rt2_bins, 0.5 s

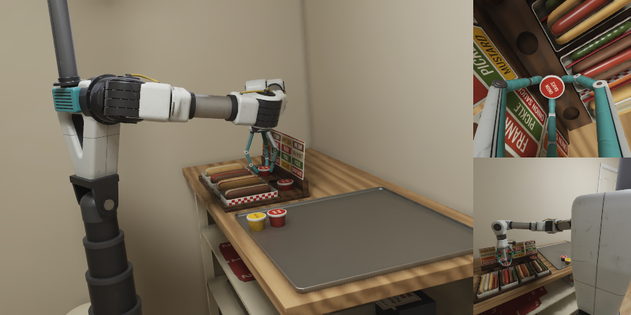R 628 -103 46, 0 -3 -100, -1 100 -3, 47, tips 0 -30 199, 26 14 199, -26 15 199. Base. Camera -625 -1296 504, 67 71 -23, 71 -70 -10

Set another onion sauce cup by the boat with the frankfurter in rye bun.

0 128 128 128 128 128 128 179 128 121 129 135 132 129 121 133 129 128 128 128
